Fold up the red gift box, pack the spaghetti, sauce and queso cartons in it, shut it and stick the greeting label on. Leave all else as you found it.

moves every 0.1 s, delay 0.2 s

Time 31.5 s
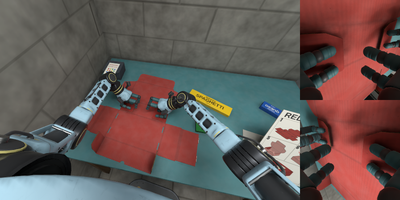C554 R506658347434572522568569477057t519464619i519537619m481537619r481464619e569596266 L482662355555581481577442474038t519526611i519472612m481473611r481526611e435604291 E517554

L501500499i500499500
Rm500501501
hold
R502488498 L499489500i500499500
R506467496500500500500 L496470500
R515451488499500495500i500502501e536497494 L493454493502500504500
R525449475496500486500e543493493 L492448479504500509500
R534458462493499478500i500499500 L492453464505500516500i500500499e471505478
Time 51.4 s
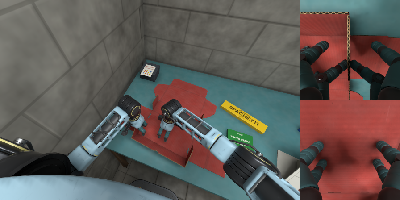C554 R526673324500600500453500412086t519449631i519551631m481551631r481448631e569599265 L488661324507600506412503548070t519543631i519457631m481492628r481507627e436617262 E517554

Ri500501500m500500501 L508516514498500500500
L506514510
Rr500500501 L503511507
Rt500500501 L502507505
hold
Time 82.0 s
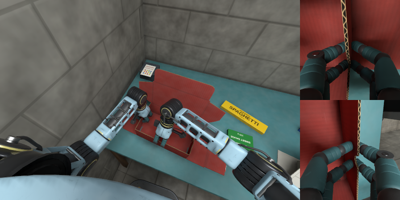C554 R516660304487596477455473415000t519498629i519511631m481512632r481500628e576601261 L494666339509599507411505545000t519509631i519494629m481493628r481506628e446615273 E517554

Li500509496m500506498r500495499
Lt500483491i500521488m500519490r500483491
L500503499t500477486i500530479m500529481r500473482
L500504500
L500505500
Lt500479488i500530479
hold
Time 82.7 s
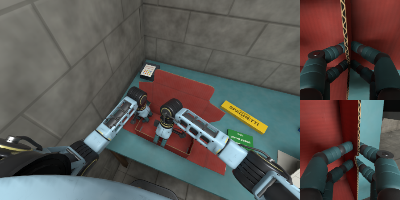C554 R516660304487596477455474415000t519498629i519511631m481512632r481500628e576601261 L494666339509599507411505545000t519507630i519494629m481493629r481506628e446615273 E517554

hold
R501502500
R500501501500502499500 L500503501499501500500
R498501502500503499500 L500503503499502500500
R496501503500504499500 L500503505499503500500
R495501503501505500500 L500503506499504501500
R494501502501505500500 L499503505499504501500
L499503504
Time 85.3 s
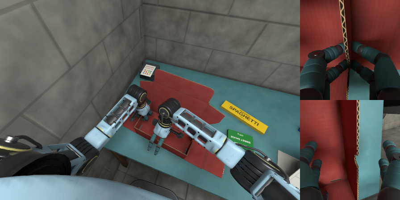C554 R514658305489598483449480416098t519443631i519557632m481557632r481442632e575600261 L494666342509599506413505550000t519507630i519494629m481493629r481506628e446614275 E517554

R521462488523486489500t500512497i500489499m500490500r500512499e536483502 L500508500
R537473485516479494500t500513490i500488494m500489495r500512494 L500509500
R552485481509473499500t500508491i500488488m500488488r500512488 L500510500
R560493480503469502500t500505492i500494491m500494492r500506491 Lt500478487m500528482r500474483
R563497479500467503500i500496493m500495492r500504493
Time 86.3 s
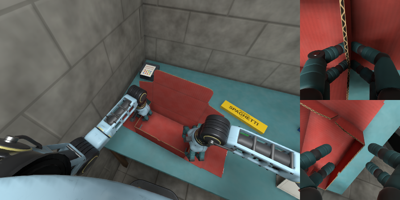C554 R547643293491599512510513401055t519464619i519536620m481536621r481464620e612586245 L494667343510599507413505550000t518507630i519494629m481493629r481506628e445615276 E517554

R553511491507468504500
R549515495510469504500
R545518497512469504500
R543520498512470504500
R543522499513470505500
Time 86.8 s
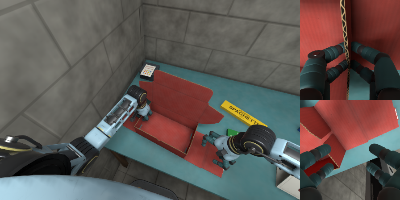C554 R570646288479597514551523417057t519464619i519537619m481536619r481463619e625572224 L494667343510599507413505550000t518507630i519494629m481493629r481506628e445615277 E517554

R543526500514471505500
R539535499514475506500
R530546499512482507500
R520545498509490506500
R510531499
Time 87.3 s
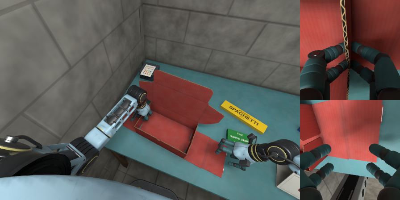C554 R587657287464591520576541450057t519464619i519537619m481537619r481463619e627567215 L494667343510599507413505550000t518507630i519494629m481493629r481506628e445615277 E517554

hold
hold
R499500501500500500500
hold
R499500501
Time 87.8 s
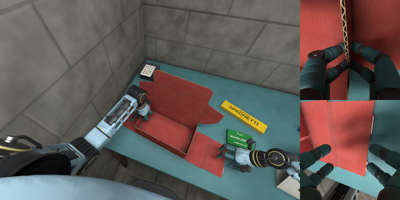C554 R590667287459588523577548457057t519464619i519537619m481537619r481463619e626572216 L494667343510599507413505549000t518507630i519494629m481493629r481506628e445615277 E517554

hold
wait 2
R498500503
R497500503
hold
R498500502
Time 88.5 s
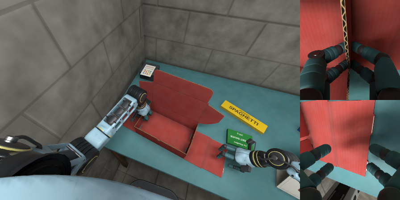C554 R590667287458588523577548457057t519464619i519537619m481537619r481463619e626572215 L494667343509599507413505549000t518507630i519494629m481493629r481506628e445615277 E517554

hold
hold
R499506502500499500500
R499512502
R499517502
R498517502500499500500
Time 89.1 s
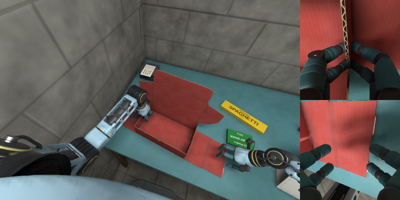C554 R590668287458588523577548458057t519464619i519537619m481537619r481463619e625572216 L494667343509599507413505549000t518507630i519494629m481493629r481506628e445615277 E517554

R492512505
R488506508
R487503507
R491502505
R492501504
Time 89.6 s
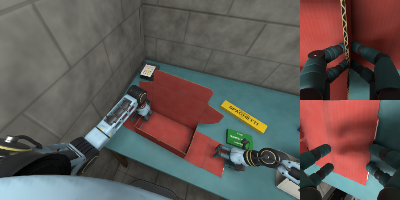C554 R588673289458588523578548458056t519464619i519536618m481536618r481463619e624576219 L494667343509599507413505549000t518507630i519494629m481493629r481506628e445615277 E517554

R493499504
hold
R495498503
R495497503
R495496503500499501500
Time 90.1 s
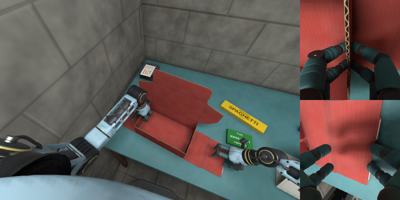C554 R587672289459588523578547458058t519464619i519538619m481537619r481463619e624576219 L494667343509599507413505549000t518507630i519494629m481493629r481506628e445615277 E517554

R495492503i500498500
R495488503i500497499
R494483504501500503500i500496499m500497499
R493479505502500505500
R491476506504499507500i500495498m500496499
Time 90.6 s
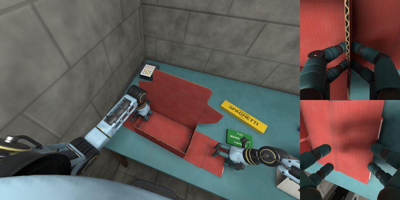C554 R586669289458588522577547458059t519464619i519539620m481539620r481463619e624574218 L494667343509599507413505550000t518507630i519494629m481493629r481506628e445615277 E517554

R489474506504499508500i500494498m500499500
R485473508505499509500i500493498
R481473510505499509500i500493498m500501500
R478476512505499510500i500495498
R479479512505500509500i500501500
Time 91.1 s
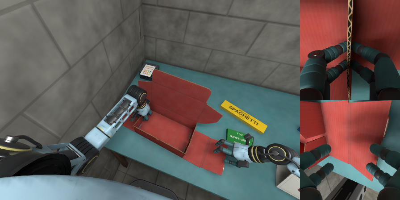C554 R583659291450583527573556461056t519464619i519536619m481536619r481463619e625571216 L494667343509599507413505549000t518507630i519494629m481493629r481506628e445615277 E517554

R485487508503500507500i500503501
R491493505
hold
hold
hold
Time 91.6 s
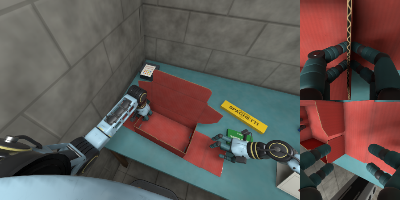C554 R577652294443576530567565464056t519464619i519536619m481537619r481463619e626571215 L494667343509599507413505549000t518507630i519494629m481493629r481506628e445615277 E517554

hold
R516509492498501497500 L497509500
R530520483497502494500 L496510501
R535534480496502493500 L495510501
R528543484497501494500 L495510501
R516540491 L495511502
R506530497 L495511502
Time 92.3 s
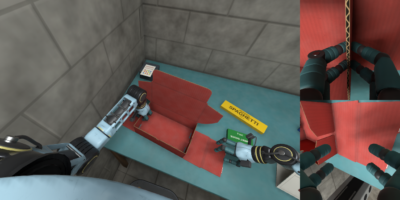C554 R586659289447580529570560461056t519464619i519536619m481537619r481463619e625571214 L494667343510599507413505549000t518507630i519494629m481493629r481506628e445614277 E517554

R501522499
R499517501 L497511501
R499512501 L498511500
hold
hold
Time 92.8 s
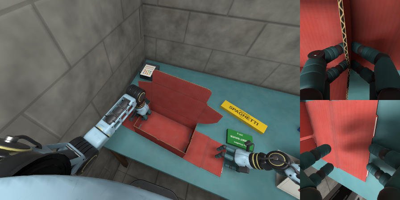C554 R589671288449581528571559461056t519464619i519536619m481537619r481463619e624576215 L493667344510599507413505549000t518507630i519494629m481493629r481506628e445614277 E517554

hold
Ri500503501
Rm500503501
R496501503i500504501
R492501506
R490501507i500505501m500504502
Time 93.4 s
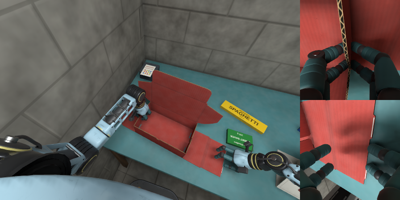C554 R589672288449581528571558460054t519464619i519534618m481535618r481463619e624577216 L493667344510599507413505549000t518507630i519494629m481493629r481506628e445614277 E517554

hold
R493501504
R494500503i500503501
R494499503
R495499503
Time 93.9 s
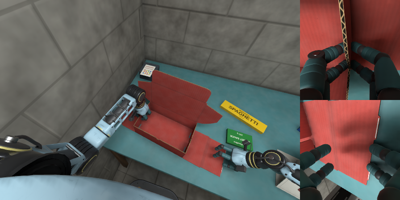C554 R587671289450582528572557460057t519464619i519537619m481537619r481463619e623577217 L492667344509599507413505549000t518507630i519494629m481493629r481506628e444614277 E517554

R495498503
R495497503i500501500
R495496503m500499500
R496494503i500499500
R496493503i500498499m500498499
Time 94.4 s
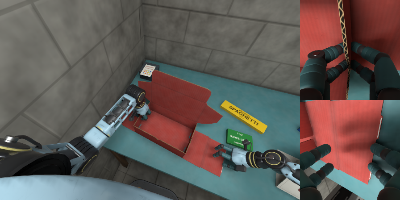C554 R587670289450582528571558460059t519464619i519539620m481539620r481463619e624576217 L492667344509599507413505549000t518507630i519494629m481493629r481506628e444614277 E517554

R495492503m500497499
R495493503i500497498m500496499
Ri500496498
Ri500496498m500495498
Ri500496498
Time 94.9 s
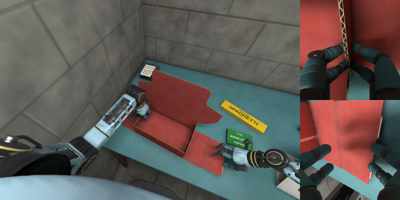C554 R586668289450582528571558460059t519464619i519539620m481539620r481463619e624575216 L492667344509599507413505549000t518507630i519494629m481493629r481506628e444614277 E517554

Ri500496498m500495498
Ri500496498
hold
R495499503
R494495504501500502500
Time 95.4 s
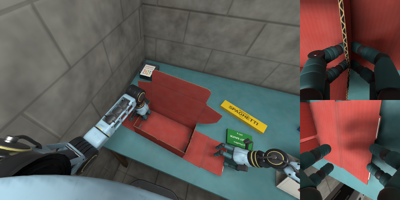C554 R586668289450582528571558460057t519464619i519537619m481537619r481463619e624575216 L492667344509599507413505549000t518507630i519494629m481493629r481506628e444614277 E517554

R493491504
R492487505502500503500
R490484506502500504500m500497500
R488481507503500505500
R485479509503500505500i500497500
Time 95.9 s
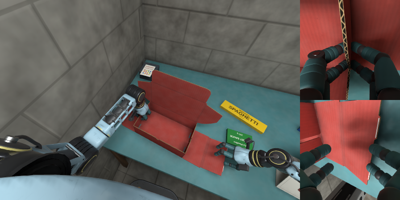C554 R586665289449581529571559460056t519464619i519536618m481536618r481463619e624573215 L492667344509599507413505549000t518507630i519494629m481493629r481506628e444614277 E517554

R484478510503500505500i500499500m500499500
R483478510503500506500i500502501m500501500
R482479511503500506500m500502500
R481483511503500506500
R485489509
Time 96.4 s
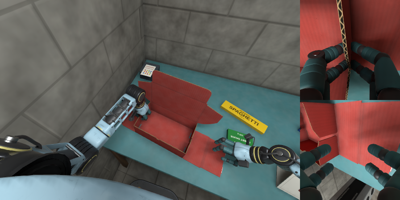C554 R581656292443576532566565463055t519464619i519535618m481535618r481463619e626571213 L493667344510599507413505549000t518507630i519494629m481493629r481506628e445614277 E517554

hold
hold
hold
hold
hold
R502501499
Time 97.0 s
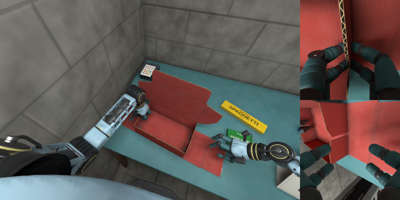C554 R576652295440572534563569464056t519464619i519536619m481536618r481463619e626571214 L492667344509599507413505549000t518507630i519494629m481493629r481506628e444614277 E517554

R517508492497504496500
R534517484494508492500
R539532482493509490500
R533542484494507491500e499504501
R519541491496504494500
R509531496
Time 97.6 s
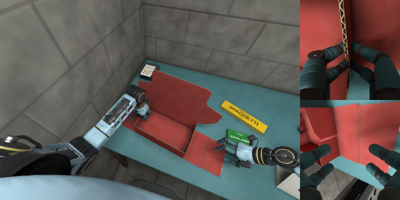C554 R585657291447578534565563457056t519464619i519536619m481536618r481463619e626569212 L493667344509599507413505549000t518507630i519494629m481493629r481506628e445614277 E517554

R502523499
R499519501
R493513504
R490507506
R490502506
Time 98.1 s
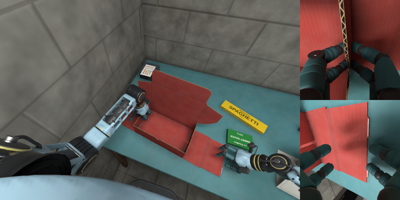C554 R590670288452581533566558453056t519464619i519536619m481536618r481463619e625574214 L492667344509599507413505549000t518507630i519494629m481493629r481506628e444614277 E517554

Rm500501501
R496500503i500502501
R496499503500501501500i500502501m500502501
R497499503498501503500i500502501
R497498504495501505500i500502501m500501501
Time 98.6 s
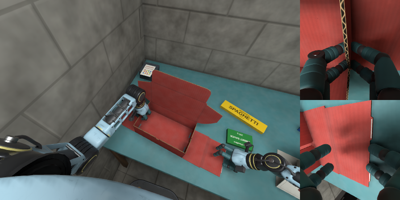C554 R588672289453582533567558453056t519464619i519536618m481536618r481463619e624575216 L492667344509599507413505549000t518507630i519494629m481493629r481506628e444614277 E517554

R498498505491500507500i500502501
R499498506489500508500m500500501
R499498506487499510500
R499498506487499510500m500498500
R498499505486497510500m500497499
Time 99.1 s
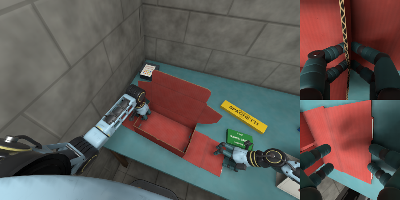C554 R588671290448581526563557448056t519464619i519536619m481539620r481463619e623577218 L492667344509599507413505549000t518507630i519494629m481493629r481506628e444614277 E517554

R498499505486495509500
R497499504486492509500
R495499504487490509500i500503501
R493497504490488508500
R491495504493487506500
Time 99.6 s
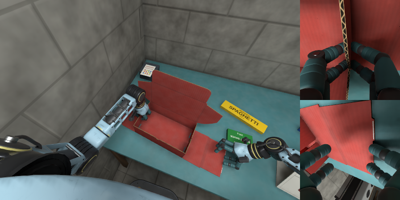C554 R588670291437577508558554439056t519464619i519536619m481537619r481463619e621581226 L492667344509599507413505549000t518507630i519494629m481493629r481506628e444614277 E517554

R489492504496487505500
R488490504497489505500i500499500
R487485506498494506500
R488482507500500506500i500495498
R487477509502506505500i500494497
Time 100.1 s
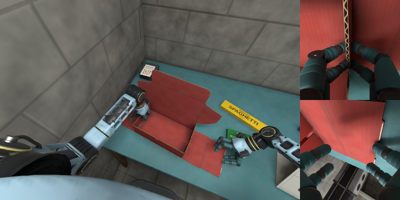C554 R586667291431571487564552444062t519464619i519542621m481536619r481463619e616584236 L492667344509599507413505549000t518506630i519494629m481493629r481506628e444614277 E517554

R485475510505511505500i500493497
R481474512507513504500
R481477512508514504500i500499500
R485483510506510503500
hold
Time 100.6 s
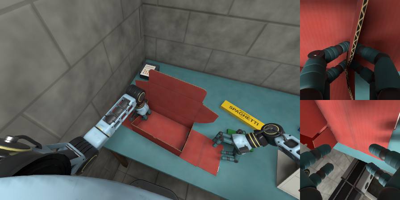C554 R581659294426568497556558441056t519464619i519536618m481536619r481463619e620581231 L493667344510599507413505549000t517506630i519494629m481493629r481506628e444614277 E517554

hold
hold
hold
hold
hold
R499500499
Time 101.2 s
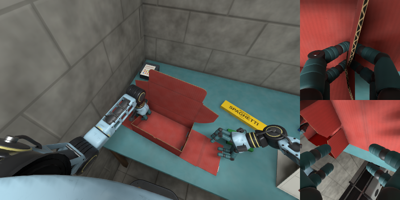C554 R578654297425566507549563439056t519464619i519536619m481536619r481463619e621580228 L493667344510599507413505549000t517506630i519494629m481493629r481506628e444614277 E517554

hold
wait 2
R497508507503499495500 L496510500
R496517513506499490500 L493509502
R494524518508498485500 L491509503
R495526521509498484500 L490509504
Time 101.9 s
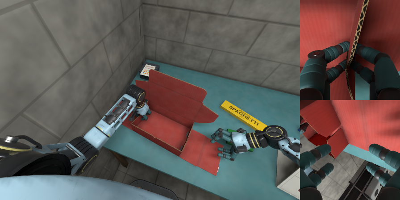C554 R577655297425566507550562440056t519464619i519536619m481536619r481463619e621580228 L492667344510599507413505549000t517506630i519494629m481493629r481506628e444614277 E517554

R499524524508498486500 L492508503
R505521529506499489500 L494507502
R511516532 L497506501
R514513531 L498505500
R510511521 L498505500
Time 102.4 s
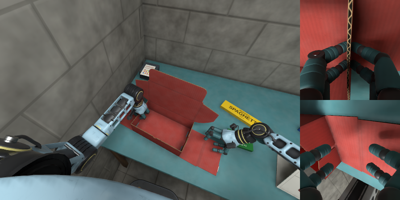C554 R577665306439578513563558448056t519464619i519536619m481536619r481463619e618583234 L490667345510599507413505549000t517506630i519494629m481493629r481505628e443614277 E517554

R504510509501500499500
R499507500
R497504496
hold
Ri500501500
